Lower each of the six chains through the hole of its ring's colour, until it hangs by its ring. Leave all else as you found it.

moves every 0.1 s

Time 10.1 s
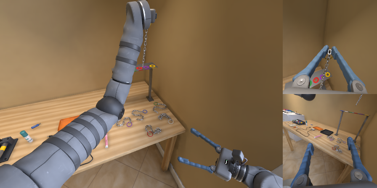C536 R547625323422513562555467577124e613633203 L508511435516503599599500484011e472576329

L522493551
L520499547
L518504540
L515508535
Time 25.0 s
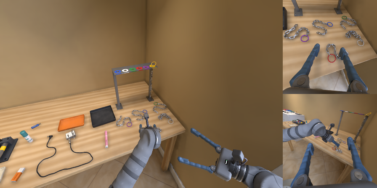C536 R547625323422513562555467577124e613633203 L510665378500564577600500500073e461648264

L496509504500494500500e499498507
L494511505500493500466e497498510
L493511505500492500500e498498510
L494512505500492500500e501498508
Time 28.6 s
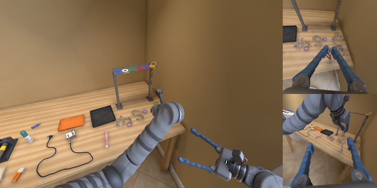C536 R547625323422513562555467577124e613633203 L522623381493562578600499510012e472632292

L498436511506507500500e506480524
L495435516506508500500e503478526
L492432521506508500500e502472531
L489427527506508500500e501466536
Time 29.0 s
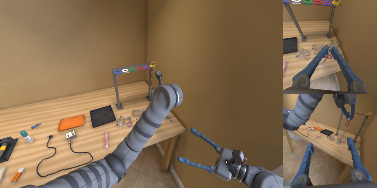C536 R547625323422513562555467577124e613633203 L521601385500557582600499501012e474625300

L487423532506508499500e500459539
L485421537506508499500e499454540
L482420542506508499500e497450539
L480420546506508499500e496446537
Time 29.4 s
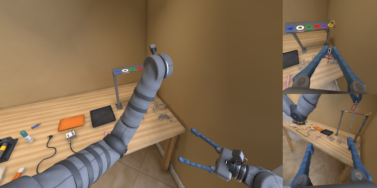C536 R547625323422513562555467577124e613633203 L516574397508552585600499492012e473610314

L479419549506508499500
L479419551507508499500
L479419551507508499500
L478420551507508500500
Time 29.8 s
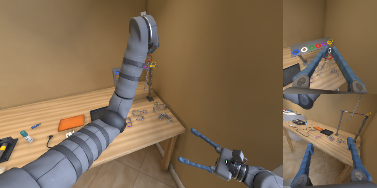C536 R547625323422513562555467577124e613633203 L510550412515547587599499483012e472589325

L478420550506507500500
L479422549505505499500
L480431546504503499500
L482444542503502499500
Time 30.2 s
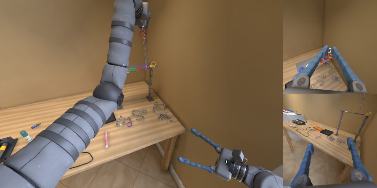C536 R547625323422513562555467577124e613633203 L502521431522543588597500476012e471562330

L484466537
L486485532
L489503527e500485498
L491512522
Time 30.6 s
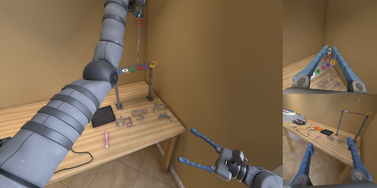C536 R547625323422513562555467577124e613633203 L497512443523541588597500474012e468546330

L494515516501500500500
L496512511
hold
L499503503
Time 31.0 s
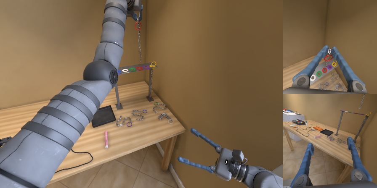C536 R547625323422513562555467577124e613633203 L495516447524541588597500474012e469547330

hold
hold
hold
hold
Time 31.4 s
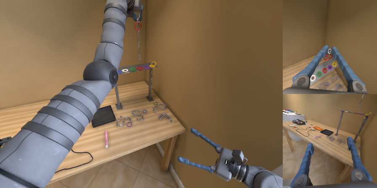C536 R547625323422513562555467577124e613633203 L495516448523541588597500474012e468547330

hold
hold
hold
hold
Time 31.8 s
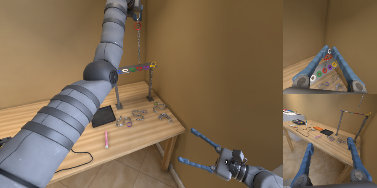C536 R547625323422513562555467577124e613633203 L495516448523541588597500474012e468547330

hold
hold
hold
hold
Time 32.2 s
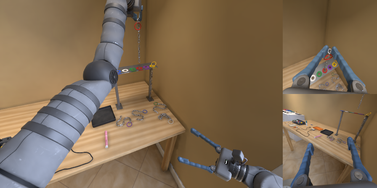C536 R547625323422513562555467577124e613633203 L495516448523541588597500474012e468547330

hold
hold
hold
hold
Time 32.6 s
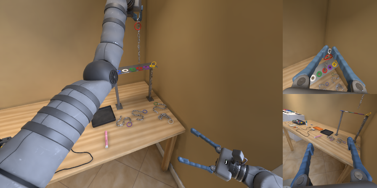C536 R547625323422513562555467577124e613633203 L495516448523541588597500474012e468547330

hold
hold
hold
hold
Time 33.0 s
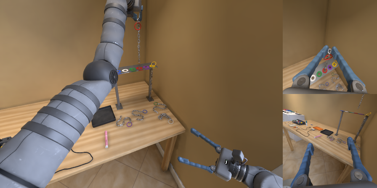C536 R547625323422513562555467577124e613633203 L495516448523541588597500474012e468547330

hold
hold
hold
hold
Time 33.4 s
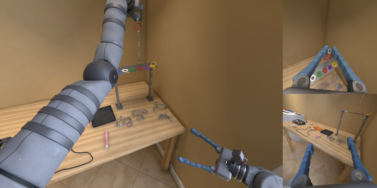C536 R547625323422513562555467577124e613633203 L495516448523541588597500474012e468547330

L500500500
L500502500
L500505500
L501509500
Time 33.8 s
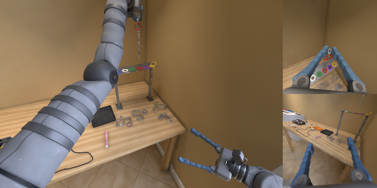C536 R547625323422513562555467577124e613633203 L495517448523541588597500474012e469547330

L501513499
L501517499
L501521500
L500522500
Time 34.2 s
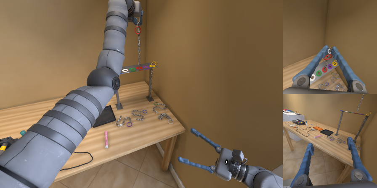C536 R547625323422513562555467577124e613633203 L495522447524541588597500474012e470553331

L500525500499500500500
L499533500496500501500
L499543500493500502500
L500556500489500503500
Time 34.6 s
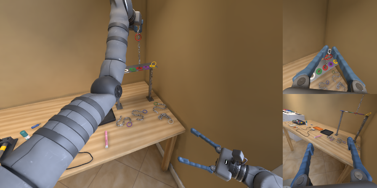C536 R547625323422513562555467577124e613633203 L495533448523544587597500474012e470561331

L500564499487500504500
L500568499485500504500
L499569499486499504500e495518500
L497568500488499503500
